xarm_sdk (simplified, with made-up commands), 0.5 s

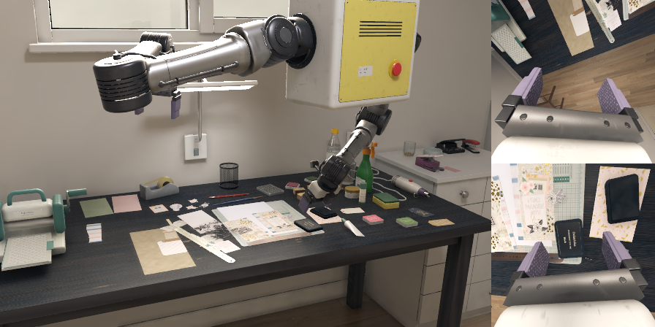R 224 -115 86, 53 -3 -85, -6 -100 0, 90. L 318 408 442, 9 0 -100, -74 -67 -7, 94. Base. Camera -871 953 670, 78 -56 -28, -58 -82 1
right.set_servo_cartesian([223.5, -115.1, 85.7, 179.8, -32.0, -3.3])
right.set_gripper_position(810)
left.set_servo_cartesian([318.5, 407.9, 441.9, -176.2, -3.7, -48.1])
left.set_gripper_position(850)
base.move(0.0, 0.0, 0.0)

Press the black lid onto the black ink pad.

right.set_servo_cartesian([211.0, -96.2, 80.0, 179.8, -31.9, -3.3])
left.set_servo_cartesian([318.6, 407.6, 441.8, -176.2, -3.8, -48.1])
base.move(0.0, 0.1, 0.0)
